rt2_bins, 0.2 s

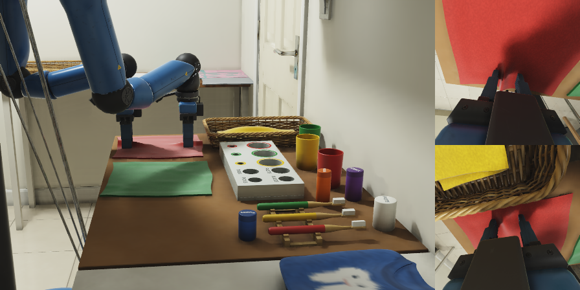R 466 -51 16, 0 1 -100, -51 -86 0, 47. L 311 38 16, 0 0 -100, -51 -86 0, 39. Base. Camera -379 -1379 447, 56 78 -27, 81 -58 0

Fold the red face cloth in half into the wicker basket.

0 128 128 128 127 127 128 154 128 128 128 128 128 128 152 128 128 128
